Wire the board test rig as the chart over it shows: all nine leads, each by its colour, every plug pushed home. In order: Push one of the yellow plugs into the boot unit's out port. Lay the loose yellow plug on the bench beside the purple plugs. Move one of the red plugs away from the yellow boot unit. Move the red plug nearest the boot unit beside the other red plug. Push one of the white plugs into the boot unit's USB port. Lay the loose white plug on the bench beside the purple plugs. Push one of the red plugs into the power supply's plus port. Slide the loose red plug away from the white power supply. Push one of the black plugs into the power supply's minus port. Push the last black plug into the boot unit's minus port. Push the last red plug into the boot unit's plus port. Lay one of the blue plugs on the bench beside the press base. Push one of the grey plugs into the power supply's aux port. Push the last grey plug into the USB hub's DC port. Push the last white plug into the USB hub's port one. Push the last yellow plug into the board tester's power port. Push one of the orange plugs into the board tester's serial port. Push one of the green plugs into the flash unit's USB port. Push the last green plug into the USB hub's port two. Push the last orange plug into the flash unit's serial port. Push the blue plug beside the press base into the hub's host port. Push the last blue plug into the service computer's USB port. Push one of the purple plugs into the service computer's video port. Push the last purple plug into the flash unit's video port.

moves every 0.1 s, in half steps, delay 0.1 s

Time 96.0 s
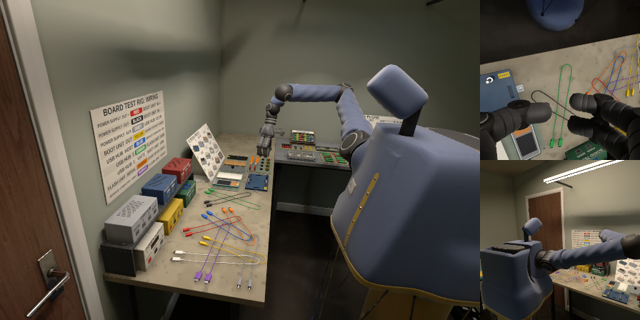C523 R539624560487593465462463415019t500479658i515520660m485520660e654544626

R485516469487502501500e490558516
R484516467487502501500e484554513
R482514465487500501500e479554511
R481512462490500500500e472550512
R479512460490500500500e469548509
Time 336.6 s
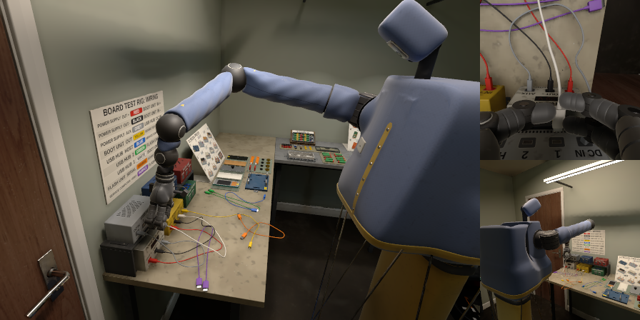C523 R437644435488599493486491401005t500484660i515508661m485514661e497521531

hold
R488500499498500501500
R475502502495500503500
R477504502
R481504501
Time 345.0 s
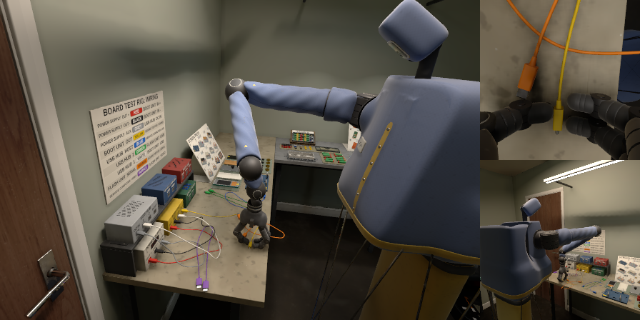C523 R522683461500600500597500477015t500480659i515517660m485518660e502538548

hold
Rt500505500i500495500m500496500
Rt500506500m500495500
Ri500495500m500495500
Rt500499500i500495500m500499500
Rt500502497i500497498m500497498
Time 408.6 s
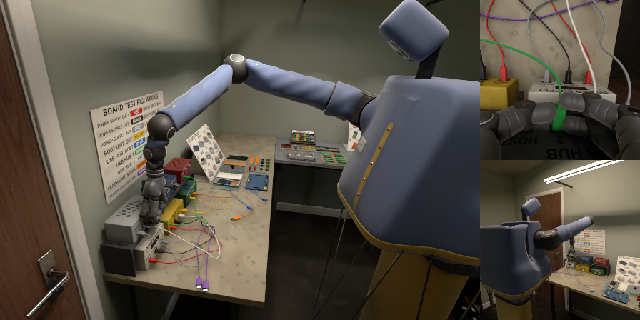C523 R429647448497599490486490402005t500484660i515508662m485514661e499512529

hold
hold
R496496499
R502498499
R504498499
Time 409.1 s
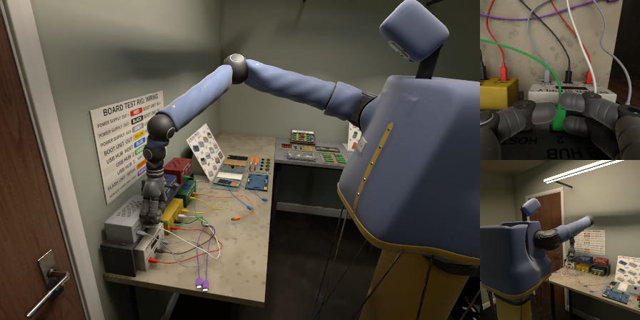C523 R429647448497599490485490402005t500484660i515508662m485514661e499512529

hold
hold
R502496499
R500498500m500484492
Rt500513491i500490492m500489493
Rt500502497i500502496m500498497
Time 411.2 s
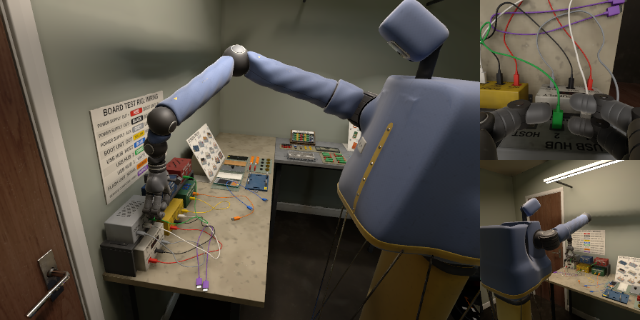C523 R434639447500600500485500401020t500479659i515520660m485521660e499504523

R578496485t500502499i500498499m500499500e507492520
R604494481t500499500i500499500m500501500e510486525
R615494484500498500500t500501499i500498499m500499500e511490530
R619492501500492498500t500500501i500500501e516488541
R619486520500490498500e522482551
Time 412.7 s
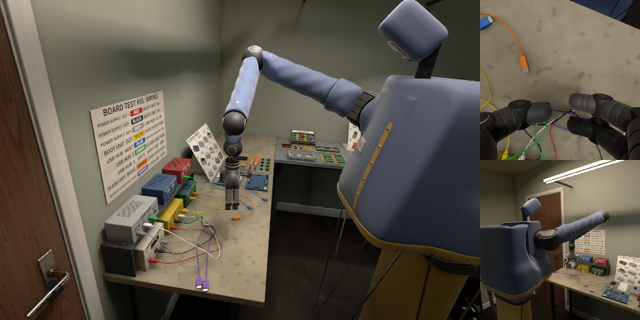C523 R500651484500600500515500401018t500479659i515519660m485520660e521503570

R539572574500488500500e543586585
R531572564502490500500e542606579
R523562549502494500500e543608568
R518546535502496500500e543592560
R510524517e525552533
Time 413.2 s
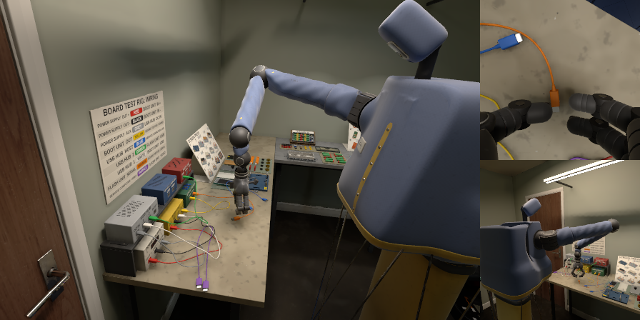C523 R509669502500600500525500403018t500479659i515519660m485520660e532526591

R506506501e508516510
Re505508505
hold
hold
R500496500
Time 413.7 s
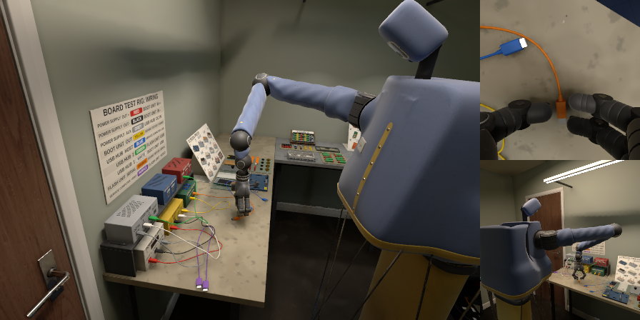C523 R511674506500600500526500403018t500479659i515519660m485520660e535533595

hold
R499502496500492500500e506516508
R496508491500476500500e504536507
R494514492500474500500e504534507
R497518495
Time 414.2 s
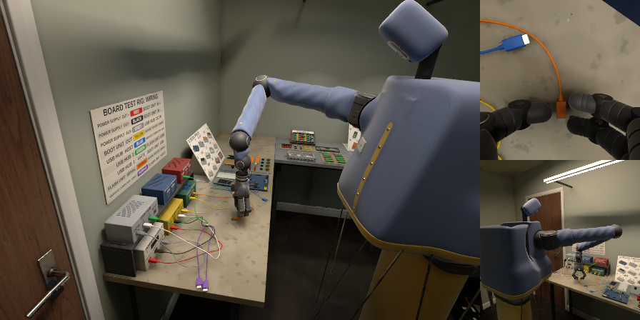C523 R510675506500600500531500405018t500479659i515519660m485520660e535537596

R502522499
R502520499
R502520499
R501516496
R503512497
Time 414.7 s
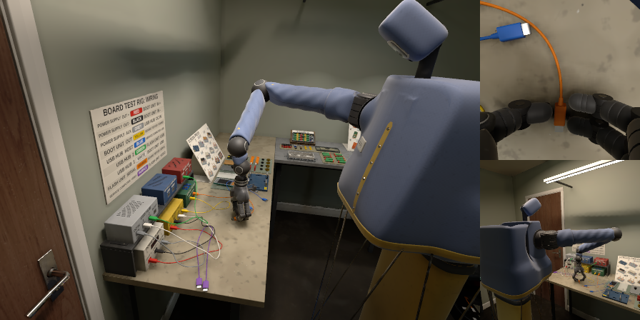C523 R509681505501600500539500408018t500479659i515519660m485520660e534542595

R502506499
R500502498
hold
hold
R502496499
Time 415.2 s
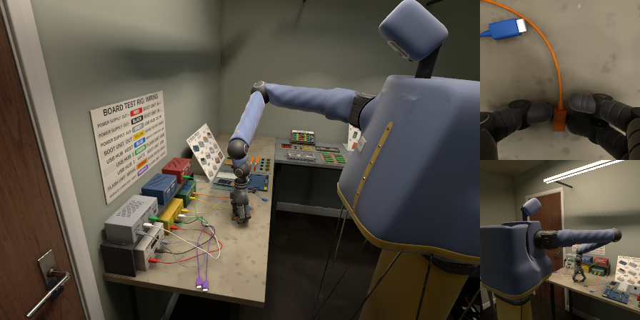C523 R509683505500600500539500408018t500479659i515519660m485520660e534543595

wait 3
R501498496t500504499i500496500m500496500
Rt500505499i500495500
Rm500496500
Rt500499500i500495500m500500501
Ri500495500m500501500
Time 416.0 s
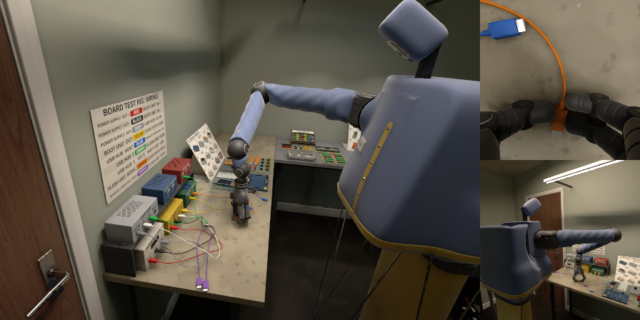C523 R509683505500600500539500408010t500483658i515515660m485517660e534543595

Ri500495500
Ri500495500
Ri500495500
Rt500503499i500498499m500498499
Rt500510495i500494496m500492497
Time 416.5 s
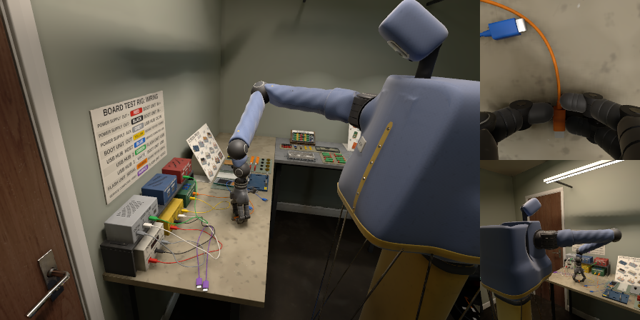C523 R509683505500600500539500408010t500481659i515509660m485518660e534543595

Rt500516491i500490493m500487494
Rt500517490i500487492m500486493
hold
Rt500517490m500487493
R502496499
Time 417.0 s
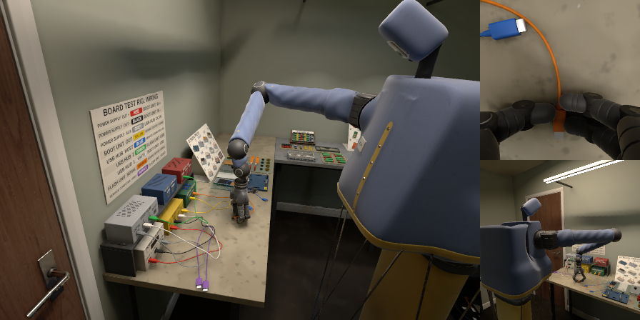C523 R509683505500600500539500408006t500484658i515508659m485515659e534543595

R502488499
R500480498
R500474498
R503470497e507482506
R503468497e507480506
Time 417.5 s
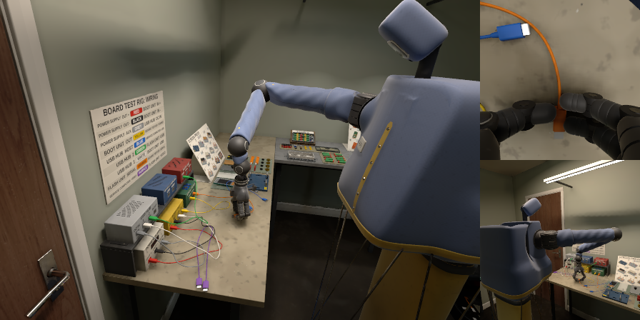C523 R509680505500600500539500408006t500484658i515509660m485515659e535541596

R500468498e505482503
R502480499
hold
hold
R500496498
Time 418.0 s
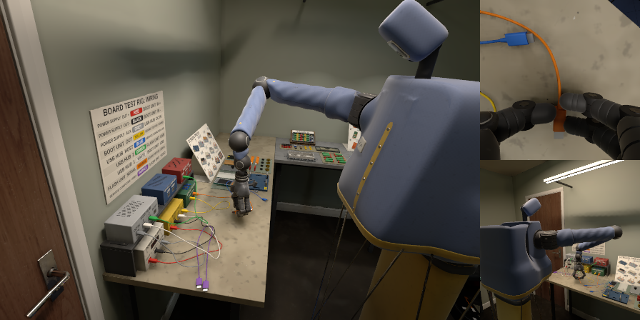C523 R509674505500600500539500408006t500484658i515509660m485515659e535537596

hold
hold
hold
R501496496
hold
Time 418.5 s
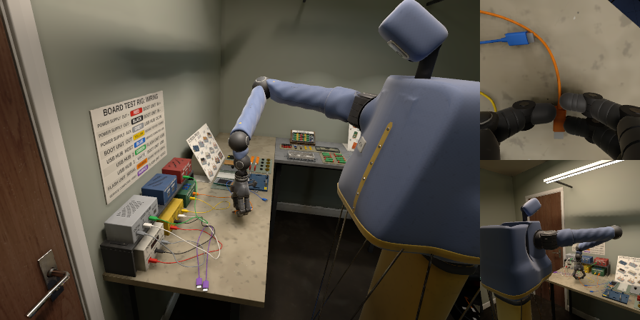C523 R509674505500600500539500408006t500484658i515509660m485515659e535537596

hold
hold
hold
R498470508500502500500
R493440519498506500500
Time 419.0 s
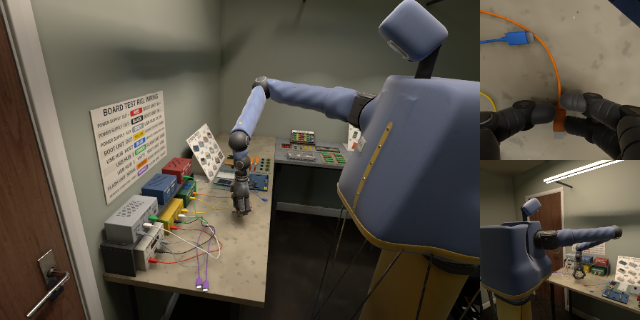C523 R509674505501600500539500408006t500484658i515509660m485515659e535537596

R490418531499512498500e547456536
R486410540499518498500e552452538
R478416554497520497500e567460546
R475426568495522495500e573472547
R472436578495524495500e575484548
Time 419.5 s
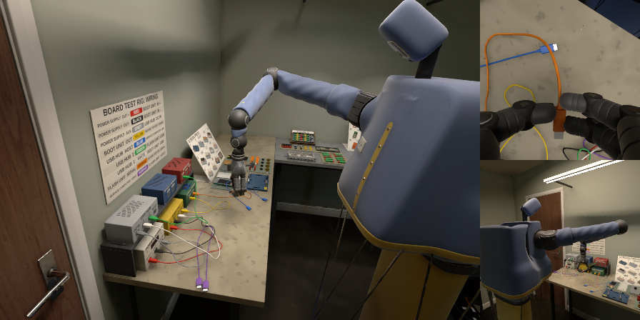C523 R504652517502600497525496403005t500484658i515509660m485515659e549526606

R467442582497524497500e570488542
R457454580497524497500e556494533
R445462573497524497500e534496519
R425478553497524497500e500498500
R408496537496524499500e473504485
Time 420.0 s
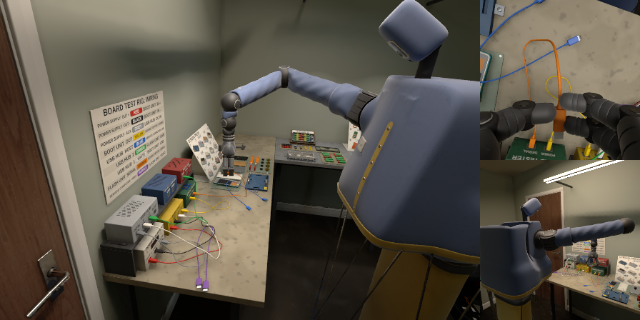C523 R491639539503600491502491400005t500484658i515509660m485515659e565522615

R401506525498520500500e455504474
R402510521498516500500e450506471
R409512516500512502500e448510468
R418512512500508502500e450512469
R434510508e456508470
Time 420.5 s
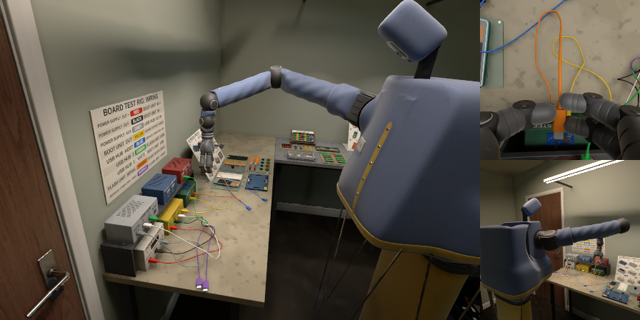C523 R464642546504599487486488402005t500484658i515509660m485515659e554523608

R451510504501502502500
R475504500
R494498499
hold
hold
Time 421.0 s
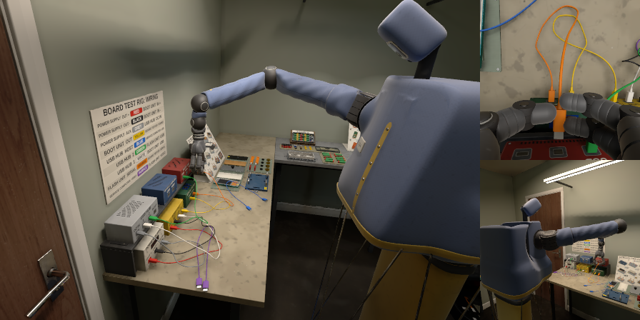C523 R455644547503599487484488402005t500484658i515509660m485515659e546524603

R488502497501500504500
R474506498503500505500
R474504498
R478502499
R485504500500500502500
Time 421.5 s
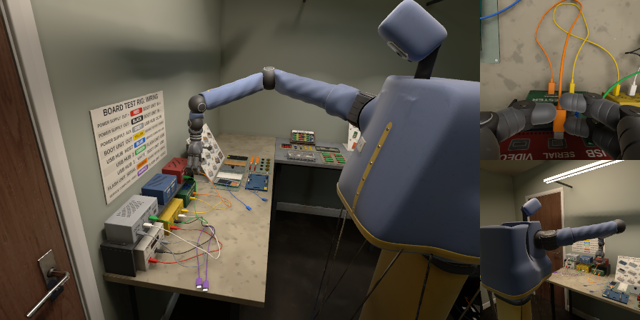C523 R450646547501599488485489402005t500484658i515509660m485515659e544524601

R492504500
R494502500
R494500499
R494498499
R496496499
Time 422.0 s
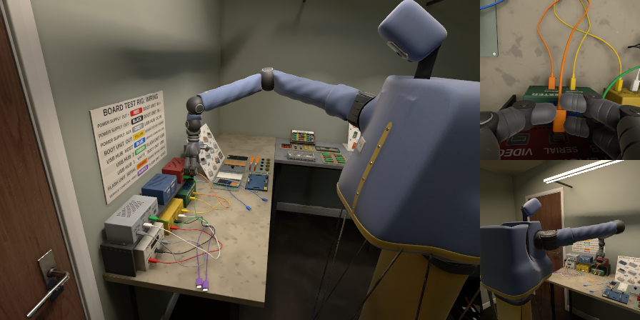C523 R447647548500599488485488402005t500484658i515509660m485515659e542526600

R496496499
R496496499
hold
hold
R494494499501500502500
R492494500501500504500
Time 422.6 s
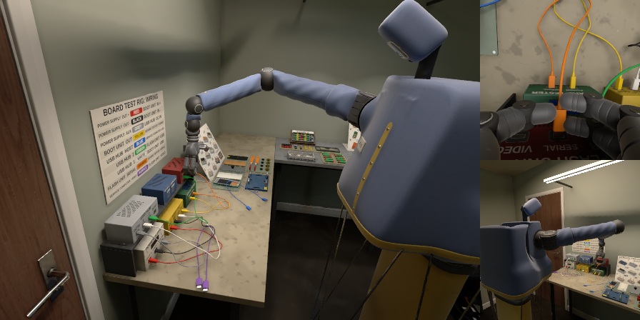C523 R446647548500599488485488402005t500484659i515509660m485515659e541526600

R490494500501500504500
R492494500501500504500
R489494501501500504500
R487494501t500517489i500486492m500486493
R485494500
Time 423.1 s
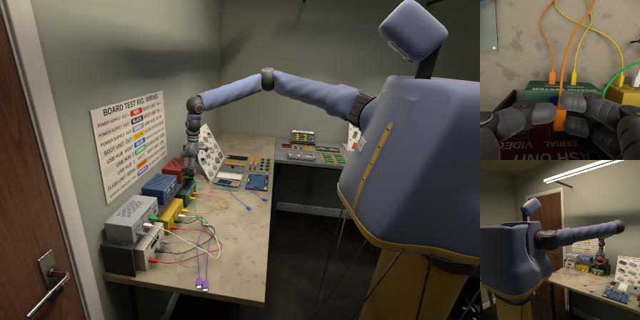C523 R445647548497599489485489402005t500484659i515509660m485515659e542526600

R484494500500500502500
hold
hold
hold
hold
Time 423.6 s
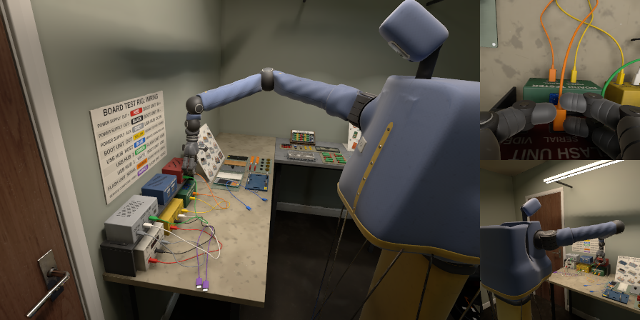C523 R444647548497599489486489402005t500484659i515509660m485515659e541526600

R498496500e497498497
R505496497e500498500
Re500502500
hold
hold
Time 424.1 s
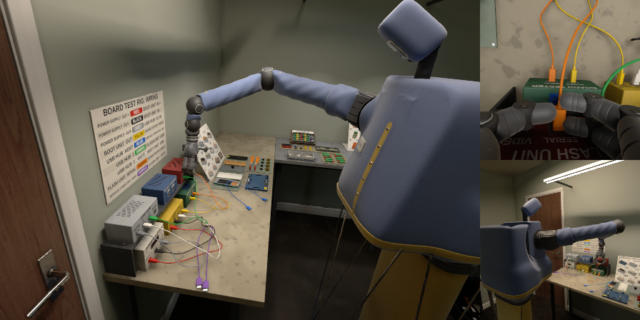C523 R444647548497599489486489402005t500484659i515509660m485514659e542525600

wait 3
R505496497
R507496498
hold
hold
R504496499
R502496499
Rt500512492i500491494m500491495
Rt500503497i500502498m500499498
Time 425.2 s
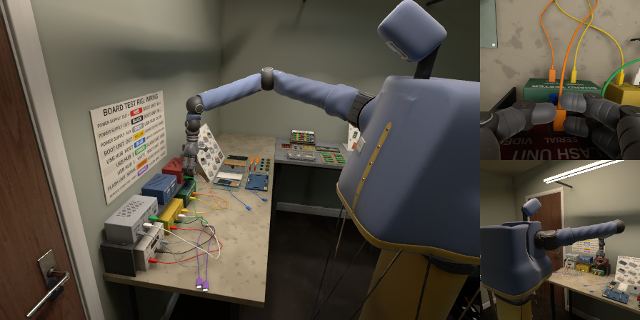C523 R444647548497599489486488402005t500484659i515509660m485515659e542525600

Rt500495500i500510500m500504500
Rt500494501i500511501m500505501
Rt500494501i500509501m500504501
Rt500498500m500503501
Ri500501500m500501500
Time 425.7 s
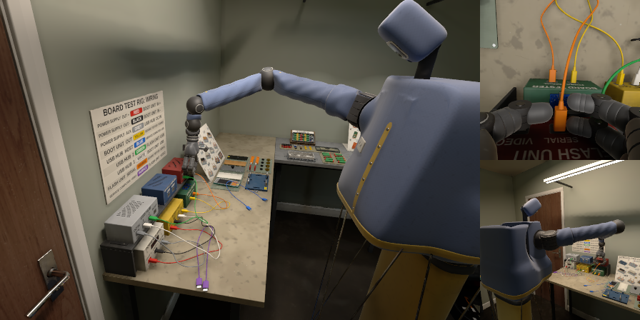C523 R444647548497599489486488402016t500480659i515518660m485519660e542525600

R501494496
R505484497m500499500
R511474497502500500500
R525462492513500497500
R534458488522500493500
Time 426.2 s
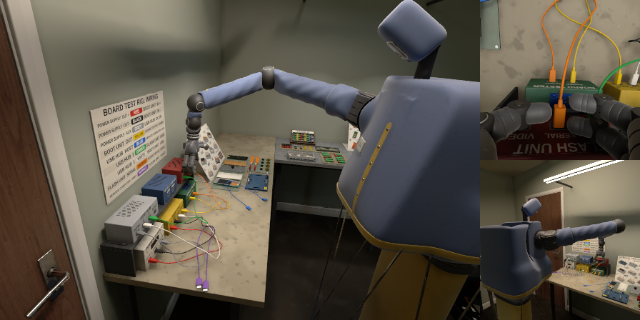C523 R445644548496599489486489402019t500479658i515520660m485520660e543524601

R521470489516500494500
R509488496
R502498500502500499500
R502498500
hold
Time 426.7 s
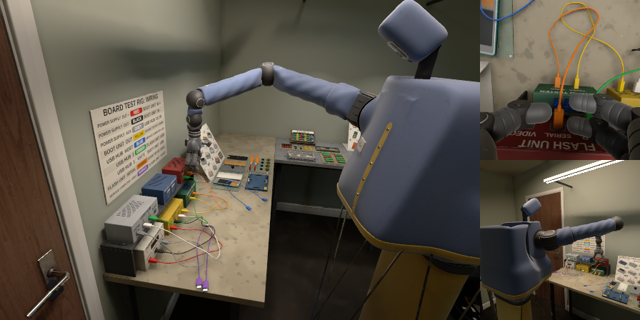C523 R449639547500600500485500401019t500479658i515520660m485519660e541519598

R509496496
R537496491e517498515
R569496487e536498530
R597496483500492500500e551504542
R614498481500480500500e557508543
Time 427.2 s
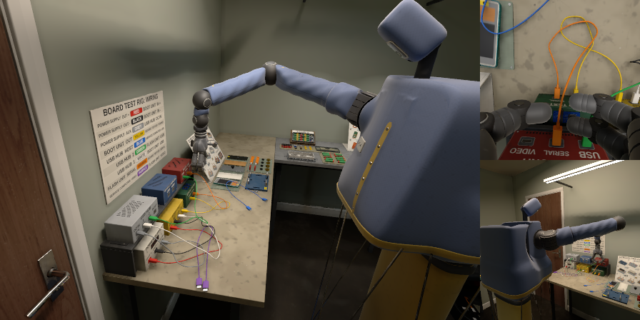C523 R457639546499600500485500401019t500479658i515520660m485519660e545518601

R615502486500458498500e561506544
R607508492500438498500e558508539
R593520501499428498500e557512537
R581530508499426498500
R572534508500426498500
